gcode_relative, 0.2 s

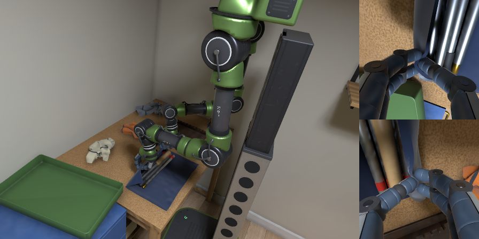R 350 -41 91, 34 -5 -94, 93 -13 35, 0, tips 0 -11 145, 12 3 146, -12 4 147. L 376 164 91, 34 -5 -94, -93 13 -35, 0, tips 0 7 146, 12 -5 147, -12 -6 147. Base. Camera -36 956 939, 25 -81 -52, -92 -37 13

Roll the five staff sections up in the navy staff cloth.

T1 G91 G1 X-13.9 Y1.6 Z-2.6 A-0.4 B-3.4 C-0.1 S0.0
T2 G91 G1 X-13.9 Y1.6 Z-2.1 A-0.8 B-3.4 C0.0 S0.0
